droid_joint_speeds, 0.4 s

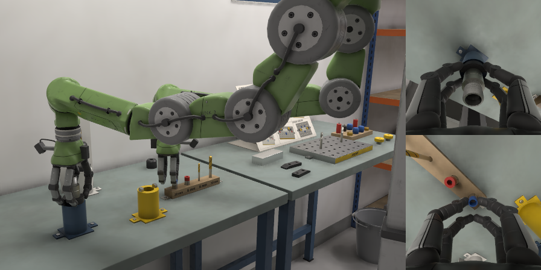R joints -11 3 66 26 39 -117 -65, 560 -102 910, 0 0 -100, -43 90 0, 11, tips 18 -14 146, 18 13 146, -18 6 143, -18 -6 143. L joints 2 29 39 32 137 125 -121, 641 212 955, 0 0 -100, 25 -97 0, 35, tips 19 25 146, 18 -26 146, -18 -26 146, -18 25 146. Torso joints 779. Base. Camera -98 909 1362, 46 -85 -25, -88 -47 1

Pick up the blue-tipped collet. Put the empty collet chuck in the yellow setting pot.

[0.00, -0.04, 0.20, -0.03, 0.10, -0.18, 0.11, 1.00, 0.000, -0.010, 0.006, 0.000, 0.016, 0.006, 0.000, 0.018, 0.007, 0.000, -0.014, 0.007, 0.00, -0.01, 0.20, -0.07, -0.13, 0.20, -0.26, 0.85, 0.001, -0.013, -0.007, 0.000, 0.021, -0.013, 0.000, 0.021, -0.013, 0.000, -0.020, -0.010, 0.000, 0.000, 0.000, 0.000]
